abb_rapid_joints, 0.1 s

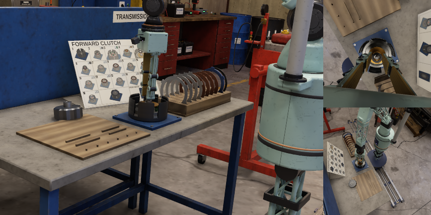R joints -27 40 132 0 8 -32, 532 256 107, 0 0 -100, 85 -52 0, 42. Torso joints 241. Camera -522 1673 535, 55 -79 -27, -81 -59 8
MoveAbsJ [-27.0,40.3,131.9,-0.1,7.7,-31.5], vmax, fine, tool0;
g_MoveTo 42.1;
Set_torso [240.8];

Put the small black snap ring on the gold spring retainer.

MoveAbsJ [-26.8,40.8,132.1,3.7,6.9,-35.5], vmax, fine, tool0;
g_MoveTo 34.0;
